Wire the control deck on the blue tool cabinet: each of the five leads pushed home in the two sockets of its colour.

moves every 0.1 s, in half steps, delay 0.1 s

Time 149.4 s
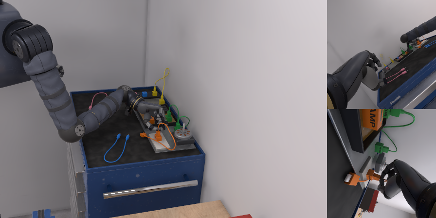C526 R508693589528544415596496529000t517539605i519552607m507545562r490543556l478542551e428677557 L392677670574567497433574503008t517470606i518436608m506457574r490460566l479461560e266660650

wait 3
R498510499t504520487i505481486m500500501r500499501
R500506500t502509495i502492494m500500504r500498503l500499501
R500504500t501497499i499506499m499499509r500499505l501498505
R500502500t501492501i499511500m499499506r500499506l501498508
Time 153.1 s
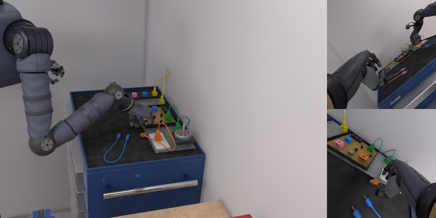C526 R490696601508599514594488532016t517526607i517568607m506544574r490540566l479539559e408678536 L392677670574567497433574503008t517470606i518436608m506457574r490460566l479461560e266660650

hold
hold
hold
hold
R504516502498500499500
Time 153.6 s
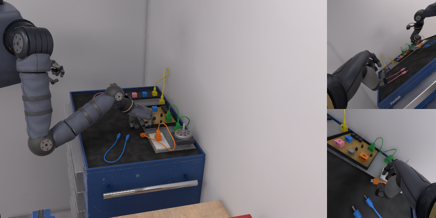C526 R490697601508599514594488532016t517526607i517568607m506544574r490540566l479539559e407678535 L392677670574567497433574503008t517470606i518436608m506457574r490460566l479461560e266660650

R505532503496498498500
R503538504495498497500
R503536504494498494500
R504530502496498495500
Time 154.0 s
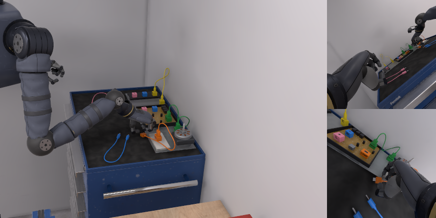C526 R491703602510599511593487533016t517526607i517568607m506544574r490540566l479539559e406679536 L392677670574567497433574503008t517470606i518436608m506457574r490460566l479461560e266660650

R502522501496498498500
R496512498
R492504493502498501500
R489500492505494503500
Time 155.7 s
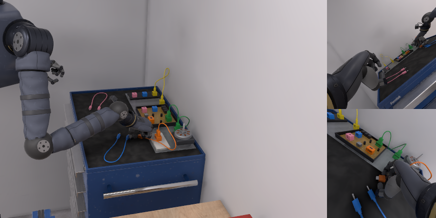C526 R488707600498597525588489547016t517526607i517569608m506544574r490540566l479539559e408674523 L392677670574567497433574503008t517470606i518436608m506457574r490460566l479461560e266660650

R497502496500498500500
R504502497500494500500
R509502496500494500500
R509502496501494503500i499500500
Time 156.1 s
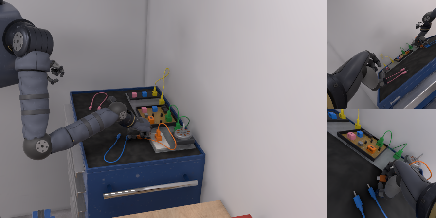C526 R487707599498597525587489549015t517526607i517568608m506544574r490540566l479539559e409673522 L392677670574567497433574503008t517470606i518436608m506457574r490460566l479461560e266660650

R507504495i499501500
R507504495500500500500
hold
Ri499503501
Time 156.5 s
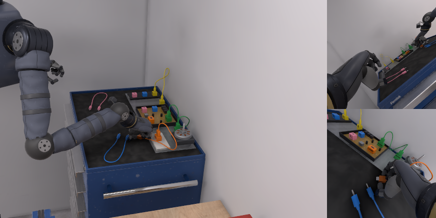C526 R488707599497597525585489552015t517526607i518566607m506544574r490540566l479539559e411672520 L391677670574567497433574503008t517470606i518436608m506457574r490460566l479461560e266660650

hold
hold
R503498499i498504501
R502494501500498500500
R505494498501488503500i498504501
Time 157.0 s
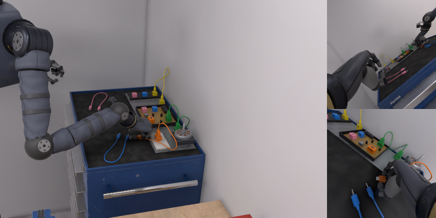C526 R488707599497597525585489552016t517526607i517568608m506544574r490540566l479539559e410672520 L392677670574567497433574503008t517470606i518436608m506457574r490460566l479461560e266660650

R506496497502480505500i499500500
R506500497502480505500i500498500
R504504497503484504500
R501506498
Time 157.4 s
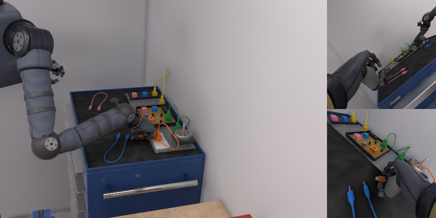C526 R489707598491596525578491562016t517525607i517569608m506544574r490540566l479539559e417668516 L392677670574567497433574504008t517470606i518436608m506457574r490460566l479461560e266660650

R500508500
R500508500499500502500
R501508498i500499500
R501508498
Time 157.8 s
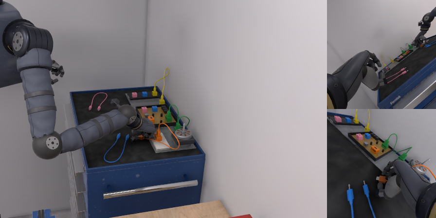C526 R489707598490596525576491564016t517525607i517568608m506544574r490540566l479539559e419667515 L392677670574567497433574503008t517470606i518436608m506457574r490460566l479461560e266660650

hold
hold
hold
R499504502t500499500i499501500
R497502505
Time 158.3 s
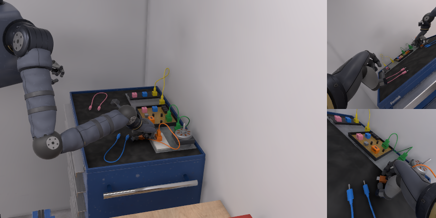C526 R489708598490596525576491564015t517526607i517568608m506544574r490540566l479539559e419667515 L392677670574567497433574503008t517470606i518436608m506457574r490460566l479461560e266660650

R493500508
R493500510
R493498510
R494496506
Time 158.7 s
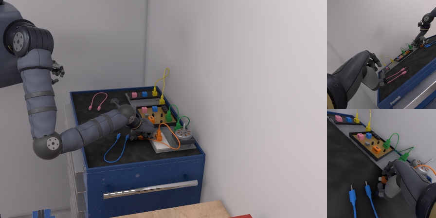C526 R488708600490596525576491564017t517525607i517569608m506544574r490540566l479539559e418668516 L392677670574567497433574503008t517470606i518436608m506457574r490460566l479461560e266660650

R498490504
R500484500
R503480495
R504480493
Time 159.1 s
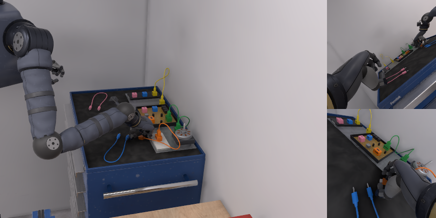C526 R487706601490596525576491564017t517525607i517569608m506544574r490540566l479539559e418668516 L392677670574567497433574503008t517470606i518436608m506457574r490460566l479461560e266660650

R503488495
R501496498
hold
hold
R508504493493490496500
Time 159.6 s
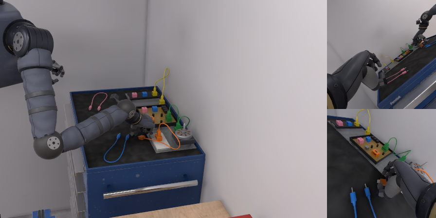C526 R488703600490596525576491564017t517525607i517569608m506544574r490540566l479539559e419667515 L392677670574567497433574503008t517470606i518436608m506457574r490460566l479461560e266660650

R514506487485480494500
R513508489484478496500
R511510492488484496500
R505512496495492497500
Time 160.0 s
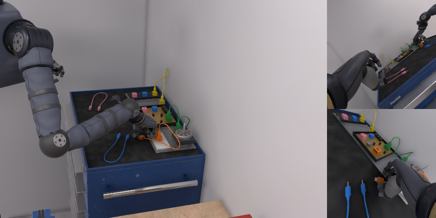C526 R490704597491598515568495573017t517525607i517569608m506544574r490540566l479539559e425664513 L392677670574567497433574503008t517470606i518436608m506457574r490460566l479461560e266660650

R500514500498496499500
R498514499
R500512500
Ri500501500
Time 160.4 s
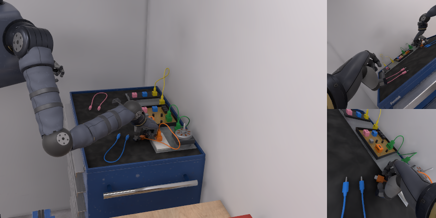C526 R491707597492599513565496576017t517525607i517569608m506544574r490540566l479539559e427663513 L392677670574567497433574503008t517470606i518436608m506457574r490460566l479461560e266660650

hold
hold
hold
R501502498497504505500
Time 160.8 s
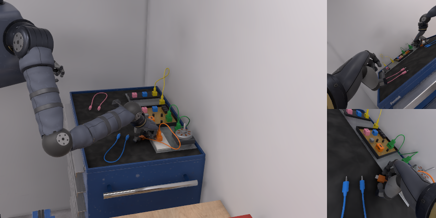C526 R491708597491599513565496576017t517525607i517569608m506544574r490540566l479539559e427663513 L392677670574567497433574503008t517470606i518436608m506457574r490460566l479461560e266660650

R503504499495506509500
R503504499497506505500
Ri499499501
hold
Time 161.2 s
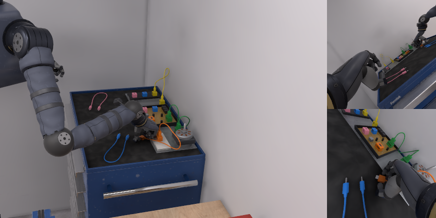C526 R491708597488599511567500574017t517525607i517569607m506544574r490540566l479539559e427664514 L392677670574567497433574503008t517470606i518436608m506457574r490460566l479461560e266660650

hold
R502504496499500502500
R501502498496498495500
R498500499486496483500
R498498499480494473500
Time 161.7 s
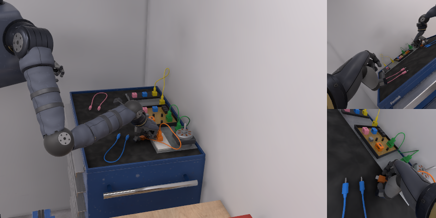C526 R491708597490599510567499575017t517525607i517569608m506544574r490540566l479539559e428663514 L392677670574567497433574503008t517470606i518436608m506457574r490460566l479461560e266660650

R499498497479494472500
R502500496485494478500
R501502498492496489500i500500499
R501504498
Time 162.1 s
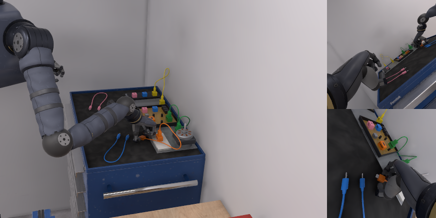C526 R492708596509600496563498578017t517525607i517569608m506544574r490540566l479539559e426664514 L392677670574567497433574503008t517470606i518436608m506457574r490460566l479461560e266660650

hold
hold
Rt500504500i500497500
Rt501505500i501495501
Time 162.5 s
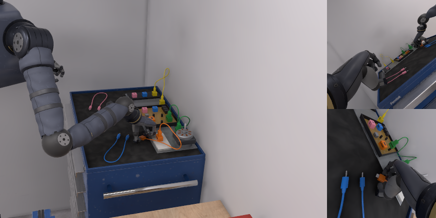C526 R492708596510599495562498578017t517525607i517569607m506544574r490540566l479539559e426664514 L392677670574567497433574503008t517470606i518436608m506457574r490460566l479461560e266660650

hold
Ri500495500
Rt500501500i500495500
Rt500502500i501495500
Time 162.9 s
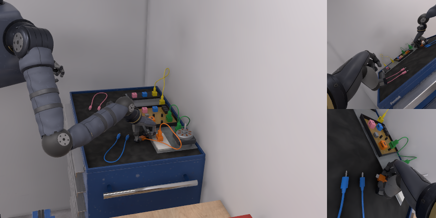C526 R492708596510599495562498578009t518530607i518564608m506544574r490540566l479539559e426664514 L392677670574567497433574503008t517470606i518436608m506457574r490460566l479461560e266660650

Rt500500499i500499500
Rt500501498i500498498m500500499r500500499
Rt500503498i500496497m500500497r500500497l500500498
Rt500505498i501494497
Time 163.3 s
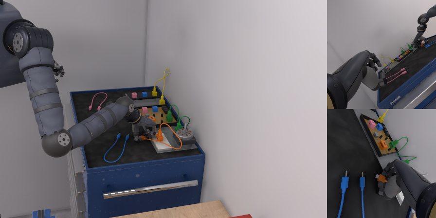C526 R492708596510599495563498578008t517530606i518562608m506544574r490540566l479539559e426664514 L392677670574567497433574503008t517470606i518436608m506457574r490460566l479461560e266660650

R500500500m500500497r500500497l501500497
Rt500505498i501493497m500500497r500500497
Rm500500497r500500497l501500498
Ri501493497m500500497r500500497l500500498
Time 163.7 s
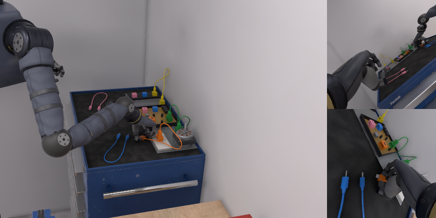C526 R492708596510599495563498578007t518531606i518562608m506544569r490540562l479539556e426664514 L392677670574567497433574503008t517470606i518436608m506457574r490460566l479461560e266660650

Rm500500497r500500497l500500498
Rt501506498i502492497m500500497l500500498
R496492507502502501500t501510495i502488494m500500497r499501498l500501498
R491482516501506503500t502513494i503486492
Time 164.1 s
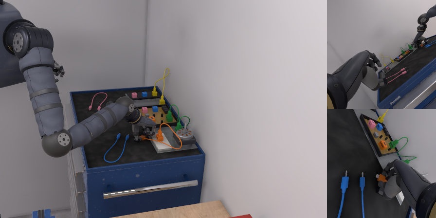C526 R492708596510599495563498578007t518531606i518562608m506544566r491540559l479540553e426664514 L392677670574567497433574503008t517470606i518436608m506457574r490460566l479461560e266660650

R482478529503512506500i503485492m500501498l500501499
R474484540508520511500t501514493r500501499l500501499
R470494547511526513500
R468500551513528514500r500501499l500501499
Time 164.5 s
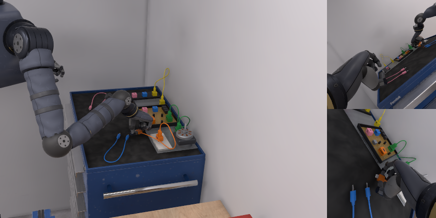C526 R487704603503600499572499570007t519531606i521561608m506545563r490541557l478541552e425668519 L392677670574567497433574503008t517470606i518436608m506457574r490460566l479461560e266660650

R468506546512526511500
R472512539510522510500
R481514526508514507500r500501499
R489516512
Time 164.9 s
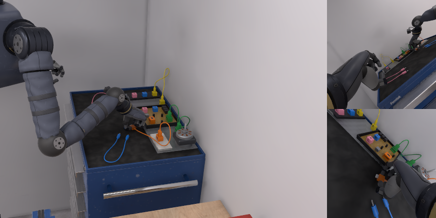C526 R480706613495600508583500555007t518531606i522561608m506545563r490542556l478542551e417675530 L392677670574567497433574503008t517470606i518436608m506457574r490460566l479461560e266660650

R495512504
R499506502
R499504502
hold
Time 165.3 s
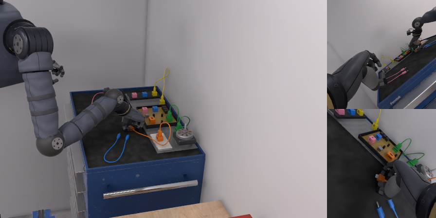C526 R479708614495600508584500555007t518531606i522561608m506545563r490542556l478542551e415676532 L392677670574567497433574503008t517470606i518436608m506457574r490460566l479461560e266660650

hold
Rt502514493i499485491m500500499
hold
hold
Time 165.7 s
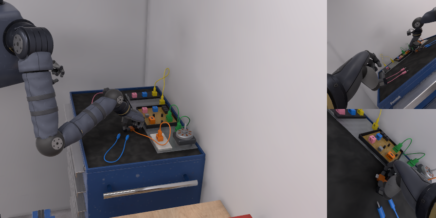C526 R479709614495600508584500555007t519531607i518561608m506545563r490542556l478542551e415676532 L392677670574567497433574503008t517470606i518436608m506457574r490460566l479461560e266660650

hold
Rt500508496i501491495
Rt500501499i500498499
Rt500499500i500501500
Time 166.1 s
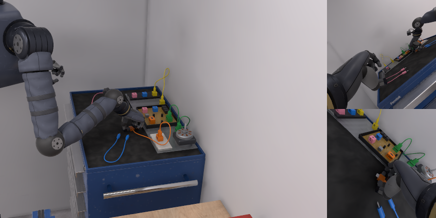C526 R479709614495600508584500555007t520531606i518561608m506545562r490542556l478542551e415676532 L392677670574567497433574503008t517470606i518436608m506457574r490460566l479461560e266660650

Rt500497500i500502500
Rt500496500i500503499
Rt499494500i499507499m500500502r500499501l500499501
Rt498495500m500499506r500497503l500500503
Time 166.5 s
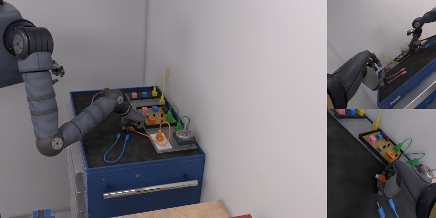C526 R479709614495600508584500555012t520528606i518564608m506545562r490542556l478542551e415676532 L392677670574567497433574503008t517470606i518436608m506457574r490460566l479461560e266660650

Rt498497500m500498507r500498506l500499504
Ri500501500m500499507l501497504
Rt499500500m500500506r500500503l501498504
Rr500500502l501499504
